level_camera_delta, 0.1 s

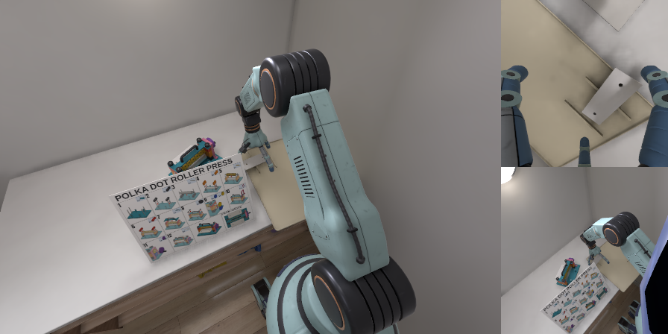R 38 663 516, 19 95 -24, -50 31 81, 142, tips 0 -93 140, 80 46 140, -81 47 140. Base. Head -26 54. Camera 732, 0 81 58, 100 0 0

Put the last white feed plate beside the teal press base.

R500509497500500502500t500500500i500500500m500500500 B500500500
